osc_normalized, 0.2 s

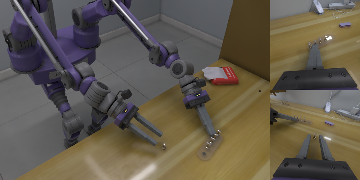R 722 -52 37, 87 33 -38, 35 -94 0, 30. L 814 118 21, 83 -22 -52, -26 -97 0, 0. Camera 1061 -415 650, -59 49 -64, 64 77 -1

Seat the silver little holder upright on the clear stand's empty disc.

[0.065, 0.025, -0.070, 0.001, -0.001, -0.014, 0.25, 0.000, 0.000, 0.000, 0.000, 0.000, 0.000, 1.00]
